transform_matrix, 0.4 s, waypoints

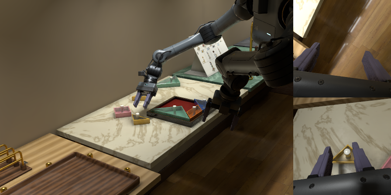R 554 -339 93, 42 68 -60, 85 -52 0, 44. L 281 133 199, 15 -35 -93, -92 30 -27, 94. Base. Camera 591 1323 770, -4 -93 -36, -100 6 -4
right matrix: 0.311 0.854 0.417 0.554 0.510 -0.521 0.685 -0.339 0.802 0.000 -0.598 0.093; gripper: 0.044
left matrix: -0.372 -0.915 0.155 0.281 -0.888 0.303 -0.345 0.133 0.269 -0.266 -0.926 0.199; gripper: 0.094
base: 0.000 0.000 0.000

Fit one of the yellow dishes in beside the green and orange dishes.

right matrix: 0.308 0.858 0.412 0.568 0.514 -0.514 0.686 -0.338 0.800 0.000 -0.599 0.086
left matrix: -0.372 -0.915 0.153 0.281 -0.888 0.303 -0.346 0.133 0.270 -0.265 -0.926 0.199
